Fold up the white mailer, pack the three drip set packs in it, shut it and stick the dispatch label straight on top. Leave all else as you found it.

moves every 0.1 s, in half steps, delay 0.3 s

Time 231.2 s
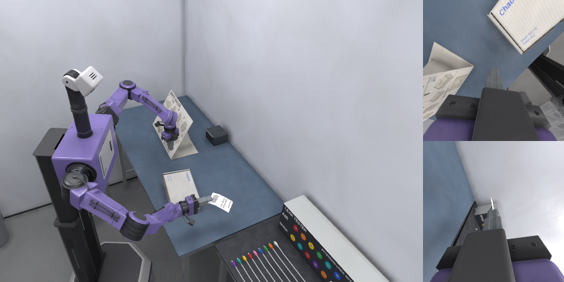C538 R510814535590500545500400500000e436763449 L449811625500600500437500422000e383744675

R501502494 L502500496
L503498495
R501500494
hold
hold
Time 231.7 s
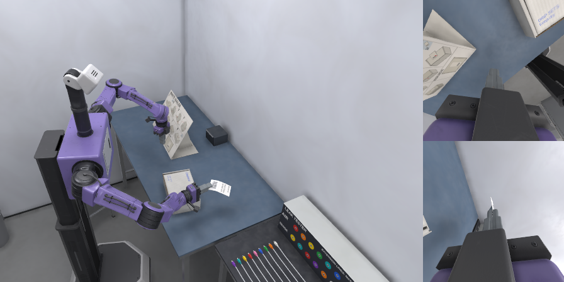C538 R510814555583500555500400500000e447763459 L438811636500600500447500415000e366744677

hold
L500500500
hold
hold
R461506503500488500500 L523506468500486497510
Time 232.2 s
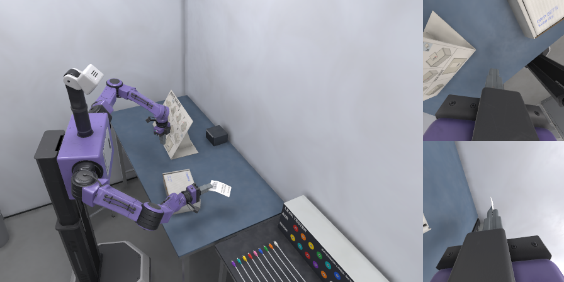C538 R510814554583500555500400500000e447762459 L439811636500600500447500415000e367744677

R421514504500478500500 L547514437501474494509
R384520505500468500500e483502460 L569520407499462493500
R370524504500464500500e479506455 L579522391498456491503
R364526503500460500500 L583524386498454488500
R361524506500460500500 L583524386498452488504
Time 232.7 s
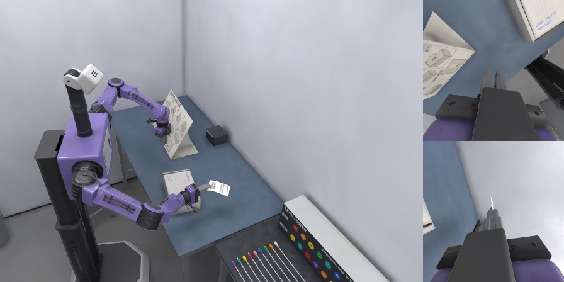C538 R506815554581500558500400500000e447762457 L441812633501600500451500413008e371742677

R361524509502458499500 L584524387498452488500e631472434
R361526511502460499500 L584524387498452488504
R367530519500460500500 L585524386497452487500
R378536533501464502500 L584524384497452487503
R405542560e506542539 L584522384497452487500e604498399
